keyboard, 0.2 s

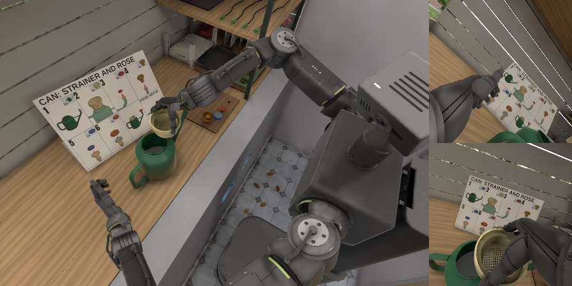R -117 600 512, -30 92 -26, -65 0 76, 81, tips 13 -16 101, 18 92 103, 4 91 104, -11 89 102, -24 87 86. L -247 681 335, 14 0 99, 99 0 -14, 0, tips 54 -81 66, 20 -68 88, 4 -71 93, -11 -66 89, -26 -58 76. Base. Camera 834, 7 81 59, 100 -9 0

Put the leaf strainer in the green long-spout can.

R> f1 s1 x1
